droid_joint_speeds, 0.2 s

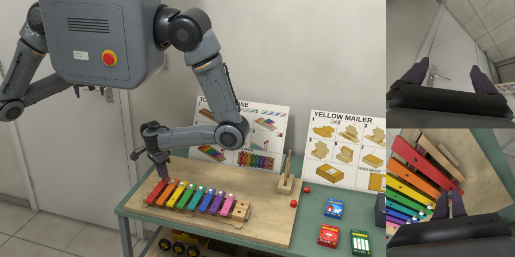R joints 4 27 -91 107 54 -84 72, 152 -70 95, 14 -10 -98, 57 82 0, 13. L joints -26 30 -6 138 32 -90 26, 347 366 313, 39 27 -88, -57 82 1, 94. Torso joints 655. Base. Camera -972 -651 944, 83 33 -46, 36 -93 -3

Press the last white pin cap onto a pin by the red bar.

[0.02, -0.03, -0.04, -0.05, 0.00, 0.02, 0.01, 1.00, 0.00, -0.01, 0.01, 0.00, 0.00, 0.00, -0.02, 0.00, 0.000, 0.000, 0.000, 0.00]
